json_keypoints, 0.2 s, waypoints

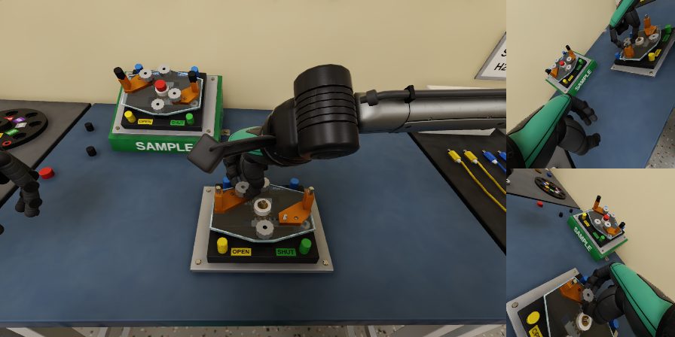R 441 -100 78, 2 1 -100, 98 21 3, 18, tips 14 30 123, 25 64 125, 6 63 124, -10 40 60, -21 40 54. L 428 204 109, 0 0 -100, -77 64 0, 21, tips 15 -28 125, 24 -65 126, 6 -64 126, -10 -40 66, -22 -39 60. Base. Head -16 32. Camera 175 -25 379, 69 -23 -69, -26 -96 5
{"right": {"points": [437.9, -101.4, 198.1, 422.0, -103.8, 77.7, 459.4, -95.8, 78.7], "thumb": [13.7, 30.4, 123.4], "index": [24.6, 64.2, 125.3], "middle": [6.2, 63.2, 124.4], "ring": [-10.1, 40.3, 60.4], "little": [-20.8, 39.7, 54.4]}, "left": {"points": [428.4, 203.9, 229.3, 412.2, 217.4, 109.4, 443.9, 191.1, 109.2], "thumb": [14.6, -28.4, 124.6], "index": [24.0, -64.6, 125.7], "middle": [6.2, -64.5, 125.6], "ring": [-10.1, -40.0, 66.2], "little": [-21.6, -38.8, 59.6]}, "base": [0.0, 0.0, 0.000], "head": [-0.273, 0.558]}

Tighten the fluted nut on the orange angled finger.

{"right": {"points": [438.8, -97.2, 198.8, 430.4, -94.4, 78.6, 452.5, -102.0, 79.1], "thumb": [17.7, 45.4, 119.4], "index": [22.6, 56.2, 123.3], "middle": [6.2, 58.2, 122.4], "ring": [-10.1, 41.3, 57.5], "little": [-20.7, 39.8, 52.8]}, "left": {"points": [428.5, 204.4, 229.2, 412.2, 217.9, 109.3, 444.0, 191.5, 109.1], "thumb": [14.7, -27.8, 124.5], "ring": [-10.2, -40.2, 65.6], "little": [-21.3, -38.8, 59.7]}, "head": [-0.275, 0.556]}
